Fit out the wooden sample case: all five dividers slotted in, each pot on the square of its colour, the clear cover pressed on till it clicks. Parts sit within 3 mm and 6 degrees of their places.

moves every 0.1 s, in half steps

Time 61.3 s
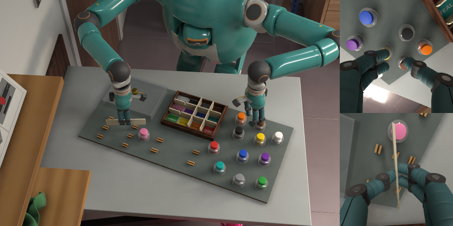C552 R453867529501600492503492400000t500493645i512507646m488507646e416816599 L562857522499600500464500593022t500520645i512481647m488481647e630802553

R553500526500464498500
R553500526500464498500
R553500528500464500500
R553500528500466500500
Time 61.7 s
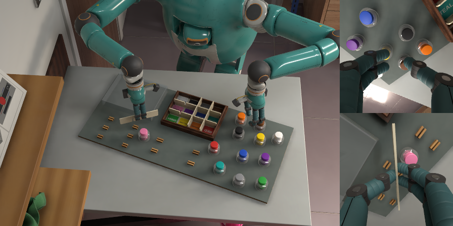C552 R465867535503600492530491405000t500493645i512507646m488507646e417817598 L562857522499600500464500593022t500520645i512481647m488481647e630802553

R553500526500466498500
R553500526500464498500
R553500526500464500500
R553500526500466500500
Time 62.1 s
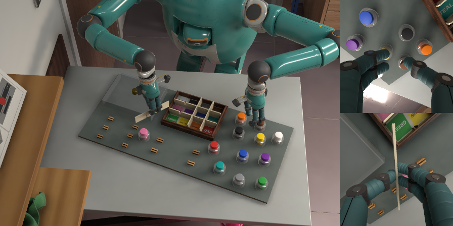C552 R477867541506600493554491416000t500493645i512507646m488507646e419818596 L562857522499600500464500593022t500520645i512481647m488481647e630802553

R553500526500466500500e516496489
R553500528500464498500e517496487
R553500528500464498500
R555502527500464500500
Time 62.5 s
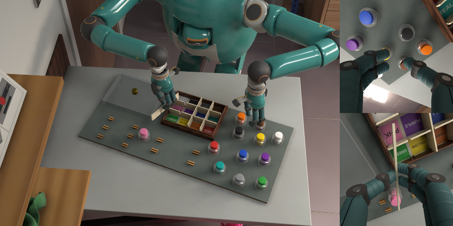C552 R488867547508600494574490434000t500493645i512507646m488507646e423818594 L562857522499600500464500593022t500520645i512481647m488481647e630803553

R553500524500466500500
R553506526500466498500
R549514524498468498500
R537526518498476500500
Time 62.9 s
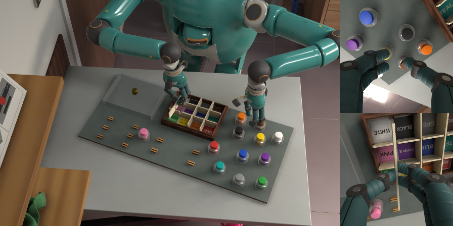C552 R500868552510599495589489455000t500493645i512507646m488507646e428819590 L562857522499600500464500593022t500520645i512481647m488481647e630802553

R523534513500486500500
R510524506
R504508502
R500500500500500500500
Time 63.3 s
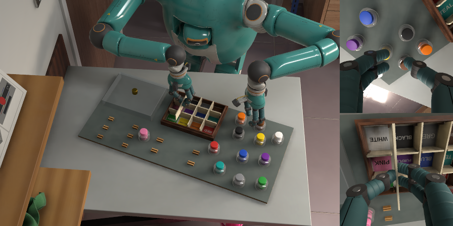C552 R503873554510599496591489461000t500493645i512507646m488507646e430822590 L562857522499600500464500593022t500520645i512481647m488481647e630802553

R500500500
hold
R500502502502500502500
R500504504502502504500
R500506502m500478487
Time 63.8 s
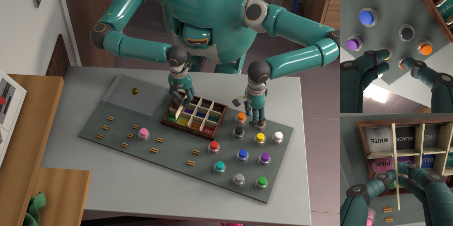C552 R503873555508600497591491460000t500493645i512507646m488507646e431822589 L562857522499600500464500593022t500520645i512481647m488481647e630802553

R500510500
R498512500
R498512500
R500512500
